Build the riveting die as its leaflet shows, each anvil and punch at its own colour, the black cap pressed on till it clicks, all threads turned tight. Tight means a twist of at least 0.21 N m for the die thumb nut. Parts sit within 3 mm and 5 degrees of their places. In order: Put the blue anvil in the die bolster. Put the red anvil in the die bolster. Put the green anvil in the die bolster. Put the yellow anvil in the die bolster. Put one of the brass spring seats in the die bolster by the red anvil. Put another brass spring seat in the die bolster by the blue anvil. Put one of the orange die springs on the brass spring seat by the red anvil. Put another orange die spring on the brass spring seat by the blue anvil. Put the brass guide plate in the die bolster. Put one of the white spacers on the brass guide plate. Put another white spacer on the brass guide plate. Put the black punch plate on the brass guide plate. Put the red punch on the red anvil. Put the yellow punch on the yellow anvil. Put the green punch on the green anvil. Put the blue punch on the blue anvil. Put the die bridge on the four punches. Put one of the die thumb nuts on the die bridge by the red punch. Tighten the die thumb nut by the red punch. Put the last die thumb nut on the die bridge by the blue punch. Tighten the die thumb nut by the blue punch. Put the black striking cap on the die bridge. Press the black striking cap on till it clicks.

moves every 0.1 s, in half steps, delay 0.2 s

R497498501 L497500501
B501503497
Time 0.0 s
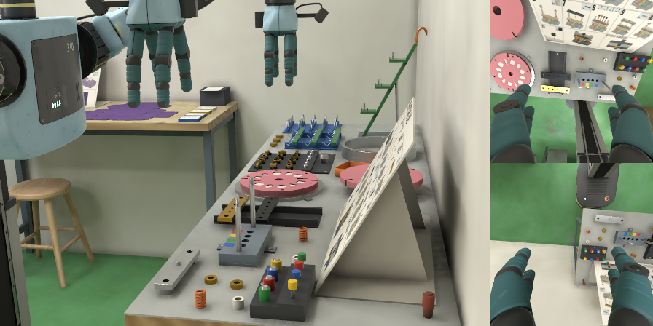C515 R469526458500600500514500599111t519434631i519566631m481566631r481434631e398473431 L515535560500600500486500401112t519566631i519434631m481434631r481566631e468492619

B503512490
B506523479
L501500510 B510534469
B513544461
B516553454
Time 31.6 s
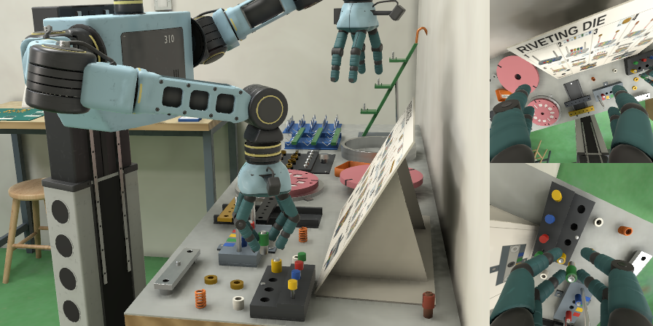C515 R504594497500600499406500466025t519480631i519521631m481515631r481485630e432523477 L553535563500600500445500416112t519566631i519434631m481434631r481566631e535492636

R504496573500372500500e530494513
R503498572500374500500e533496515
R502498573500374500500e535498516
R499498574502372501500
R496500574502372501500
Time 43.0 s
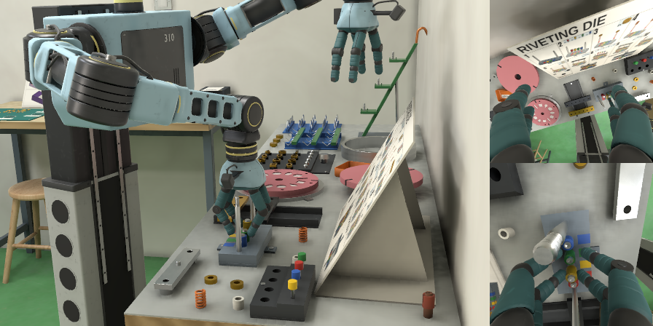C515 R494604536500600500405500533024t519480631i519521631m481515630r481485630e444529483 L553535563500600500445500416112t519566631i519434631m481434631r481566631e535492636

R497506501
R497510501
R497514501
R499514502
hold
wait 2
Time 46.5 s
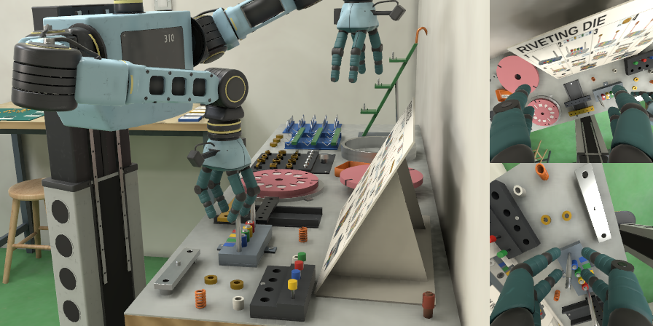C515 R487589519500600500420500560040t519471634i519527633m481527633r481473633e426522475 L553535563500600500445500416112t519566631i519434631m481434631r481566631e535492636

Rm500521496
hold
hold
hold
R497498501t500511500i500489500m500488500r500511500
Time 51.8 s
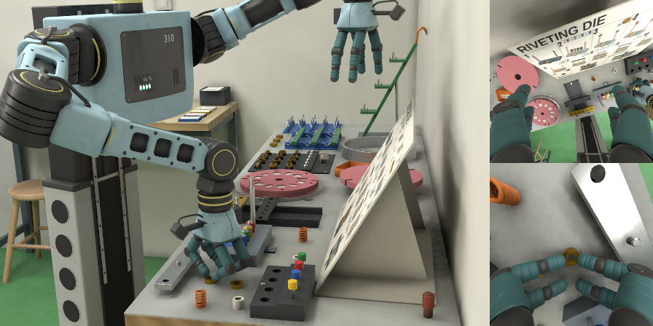C515 R483618506500600500434500575013t519485609i519515609m481511609r481488609e420533475 L553535563500600500445500416112t519566631i519434631m481434631r481566631e535492636

Rm500495500r500505500
Rm500499499r500501499
Rt500503499i500496499m500497498r500503498
Ri500495498m500497497r500503497
R499492502
R500482500t500503499m500497498r500503498e501488498
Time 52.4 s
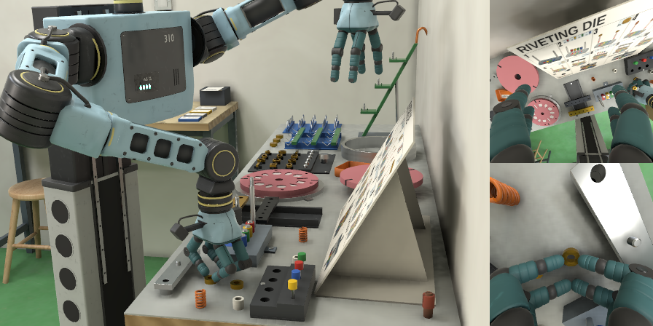C515 R482618506500600500434500575013t519485609i519514608m481507609r481493609e420533475 L553535563500600500445500416112t519566631i519434631m481434631r481566631e535492636

R498462503i500496498m500496497r500504497e493480496
R493442507500498500500t500504498i500495498m500495497r500505497e487472494
R487422520500494500500i500494497e483468493
R477404538500488500500t500505497i500493496m500494496r500506496e484462494
R473390562500482500500i500492495
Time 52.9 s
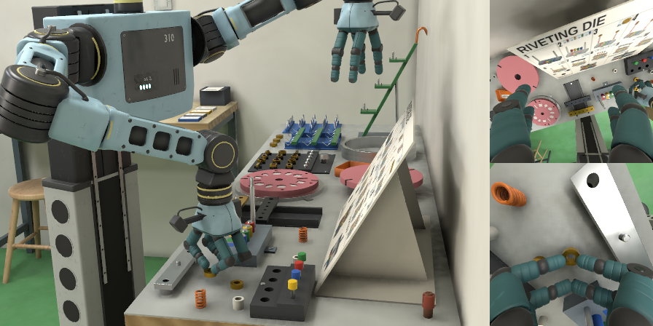C515 R482611507500600500434500575011t519486609i519514609m481506608r481494608e418529474 L553535562500600500445500416112t519566631i519434631m481434631r481566631e535492636

R474384586499474502500t500505497i500492495m500493496r500507496
R485386608499466502500
R503396625501462503500
R527412636501460503500
R550430642501458503500
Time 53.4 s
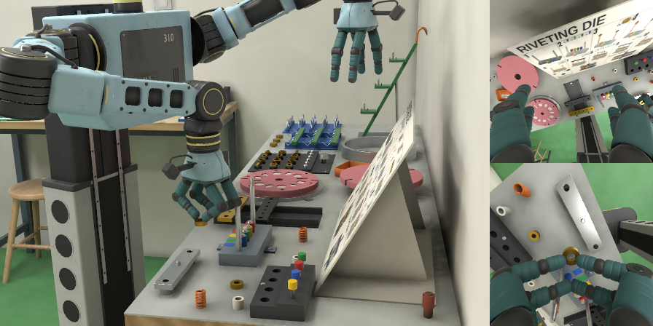C515 R478590521501600499423501564010t519486609i519513609m481505608r481494608e422521474 L553535563500600500445500416112t519566631i519434631m481434631r481566631e535492636

R569450638502460501500e652476571
R582468629502464501500
R584488612503470499500
R577506590501476498500
R559520563501484498500
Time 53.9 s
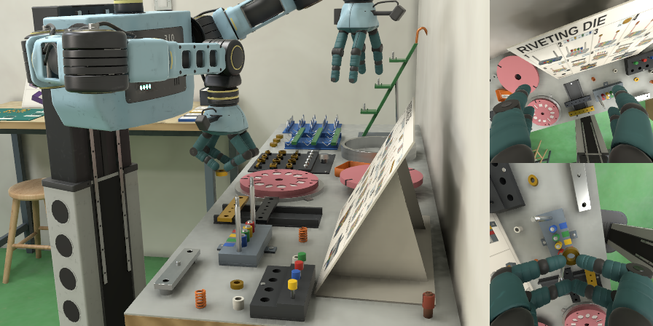C515 R490578548499600499409500541010t519486609i519513609m481505609r481494609e450517487 L553535563500600500445500416112t519566631i519434631m481434631r481566631e535492636

R538528537501490498500
R518528519
R507520507
hold
hold
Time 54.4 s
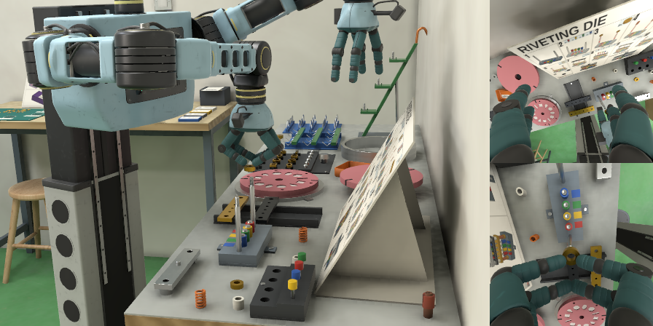C515 R500582558499600499405499533010t519486609i519513609m481505609r481494609e459519495 L553535563500600500445500416112t519566631i519434631m481434631r481566631e535492636

hold
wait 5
R497504501
R497510501
R497516501
R498518499
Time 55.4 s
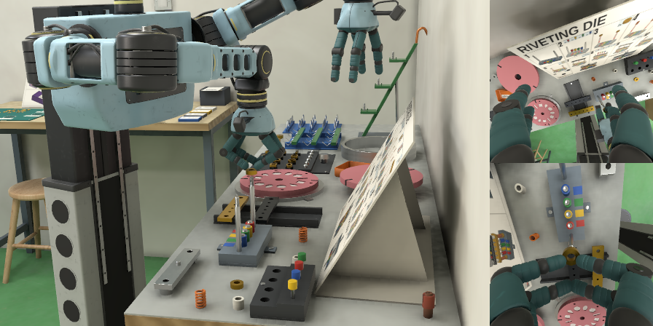C515 R500583558500600500405500532010t519486609i519513609m481505609r481494609e459520495 L553535563500600500445500416112t519566631i519434631m481434631r481566631e535492636

R498524499
R497530501
R497534501
R497534501i500491494m500493495r500507495
R498536499492500502500
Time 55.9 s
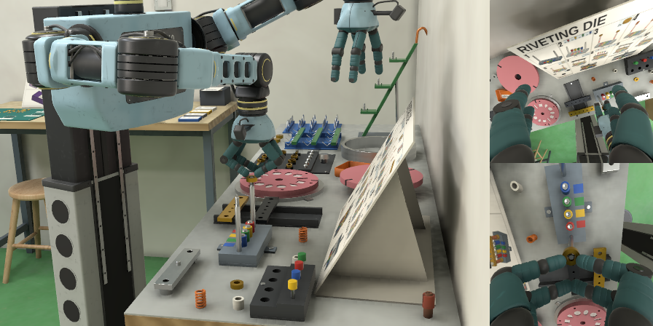C515 R500588558500600500405500532010t519486609i519513609m481505609r481494609e459523495 L553535563500600500445500416112t519566631i519434631m481434631r481566631e535492636

R497540501482500505500
R497542501473500508500
R499544502467500509500
R497544501466500511500
R497546501470500509500
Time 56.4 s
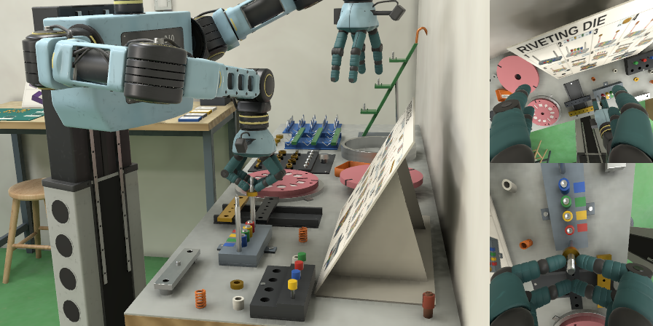C515 R500596558496599490405500532010t519486609i519513609m481505609r481494609e464525501 L553535563500600500445500416112t519566631i519434631m481434631r481566631e535492636

R497548501479500506500
R497552501
R497552501
R497548501
R498532499500500500500
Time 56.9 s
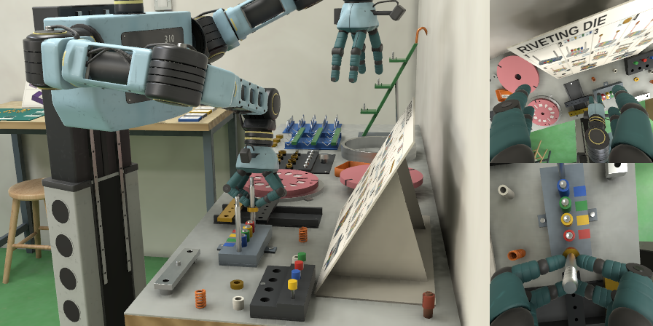C515 R500606557491596474405500533010t519486609i519513609m481505609r481494609e469529509 L553535563500600500445500416112t519566631i519434631m481434631r481566631e535492636

hold
R497506501
hold
hold
Rt500502499i500495497m500497498r500503498
R497498501t500501500i500501500m500500501r500500501
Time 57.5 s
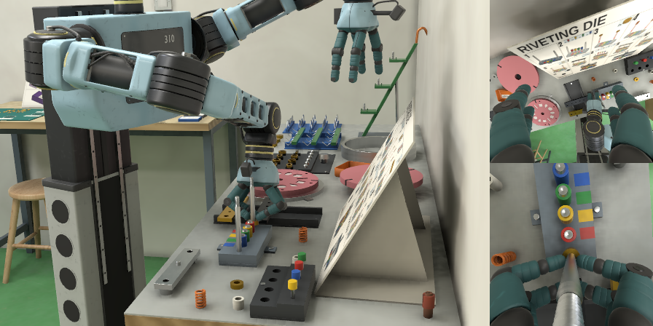C515 R500611557491596474405500532010t519486609i519513609m481505608r481494608e469531510 L553535563500600500445500416112t519566631i519434631m481434631r481566631e535492636

R497488501t500498500i500502500m500502500r500498500
R498474499t500495500i500505500m500504500r500496500
R498452499t500490500i500509500m500514499r500486499
R498434499501500498500t500495500i500506500r500487500
R497424501512500496500m500511500
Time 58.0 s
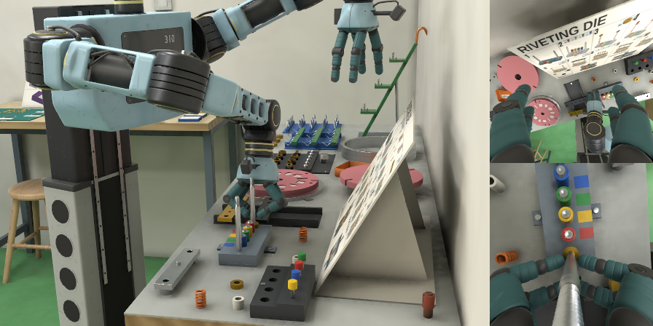C515 R500608557491596474405500532020t519481609i519517609m481510609r481489609e469529509 L553535563500600500445500416112t519566631i519434631m481434631r481566631e535492636

R497424501524500492500
R497428501534500489500
R498436499538500487500
R498444499531500489500
R498452496522498493500t500499500
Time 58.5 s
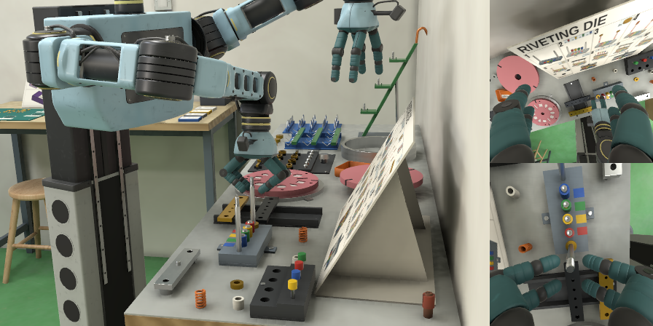C515 R500593558497599490405500532025t519479609i519521609m481521609r481479609e463524500 L553535563500600500445500416112t519566631i519434631m481434631r481566631e535492636

R501448481512492496500
R501440460506482499500
R501438419503464499500
R500444382502448501500
R491464355500434500500e407482431
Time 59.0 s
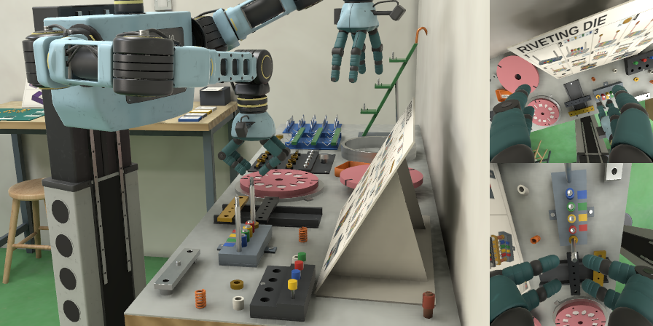C515 R501582553500600500403501524026t519478609i519521609m481521609r481479609e456520491 L553535563500600500445500416112t519566631i519434631m481434631r481566631e535492636

R482482344500426500500e397492434
R470510343497420501500e395502442
R460534348497420501500e395516452
R452560360497422501500e397524460
R446584375497428501500e406528471
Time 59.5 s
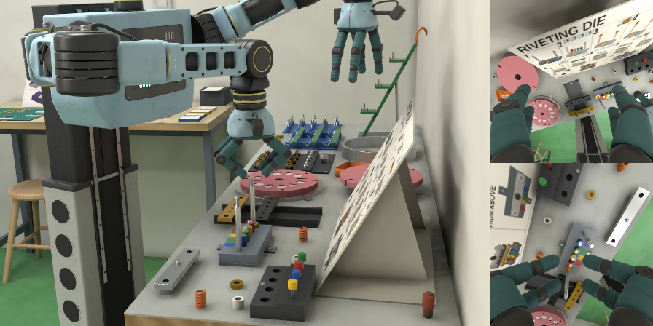C515 R498580522500600501403501474026t519478609i519521609m481521609r481479609e435519478 L553535563500600500446500416112t519566631i519434631m481434631r481566631e535491636

R449604401497438501500
R455612427497452501500
R466606453498468499500
R477594473498480499500
R486574488
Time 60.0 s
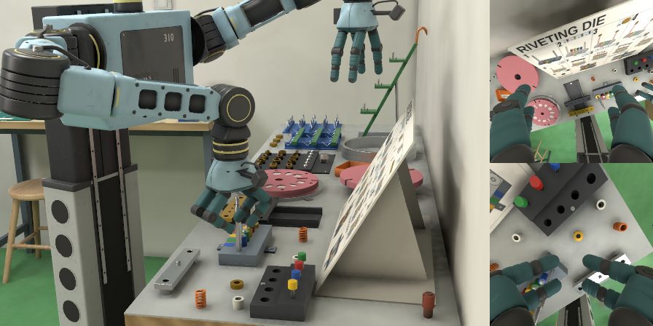C515 R489599503500600500422500438026t519478609i519521609m481521609r481479609e420525474 L553535562500600500445500416112t519566631i519434631m481434631r481566631e535492636

R492552494
R496530499
hold
hold
hold
